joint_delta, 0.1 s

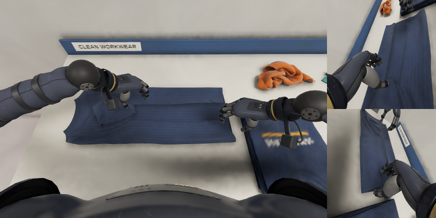R joints 75 90 -100 136 82 -37 -17, 337 -250 892, 0 0 -100, 52 86 0, 59, tips 15 10 125, 21 84 125, 4 84 125, -12 85 122, -28 87 110. L joints 52 53 -65 129 58 -63 19, 423 103 913, 0 0 -100, -61 79 0, 59, tips 15 -10 125, 21 -84 125, 4 -84 126, -13 -85 121, -28 -87 110. Torso joints 692. Base. Head 0 60. Camera 116 0 1387, 50 0 -87, 0 -100 0

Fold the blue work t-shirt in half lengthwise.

R499500502492548497433501t500500500m500500500r500499500l500500500 L523435478470483486507499t500500499i500500500m500501500r500501500l500501500 B500500500
